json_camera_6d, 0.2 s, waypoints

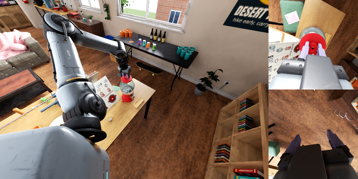R 476 648 421, 0 64 77, 18 76 -63, 94. L -68 -115 823, 9 48 87, 89 35 -29, 31. Base. Head 80 50. Camera 867, 0 -64 -77
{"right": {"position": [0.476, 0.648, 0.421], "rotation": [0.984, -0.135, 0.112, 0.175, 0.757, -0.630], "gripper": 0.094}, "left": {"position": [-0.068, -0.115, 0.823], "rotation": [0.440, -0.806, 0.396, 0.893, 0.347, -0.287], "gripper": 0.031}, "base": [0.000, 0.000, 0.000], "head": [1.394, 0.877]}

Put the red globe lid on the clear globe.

{"right": {"position": [0.475, 0.648, 0.421], "rotation": [0.985, -0.135, 0.112, 0.175, 0.757, -0.630], "gripper": 0.094}, "left": {"position": [-0.069, -0.108, 0.831], "rotation": [0.440, -0.806, 0.395, 0.893, 0.347, -0.286], "gripper": 0.021}, "base": [0.000, 0.000, 0.000], "head": [1.394, 0.877]}
